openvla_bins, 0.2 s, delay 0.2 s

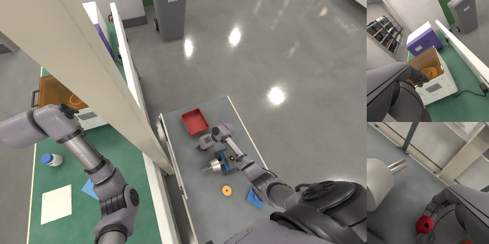R 136 170 941, 0 41 91, -94 30 -14, 30, tips 15 24 124, 22 69 125, 5 69 125, -12 43 56, -28 40 51. L -409 8 562, 0 41 91, 50 79 -35, 96, tips 15 12 123, 26 -105 124, 5 -106 125, -16 -106 122, -40 -102 103. Base. Head -30 66. Camera 945, 0 -41 -91

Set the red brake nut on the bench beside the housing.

128 128 128 128 128 128 88 128 124 129 128 131 128 128 130 128 128 128 128 128 128 128 128 128 128 128 128 128 255 128 128 128 128 128 128 128 128 128 128 128 128 128 128 128 128 128 128 128 128
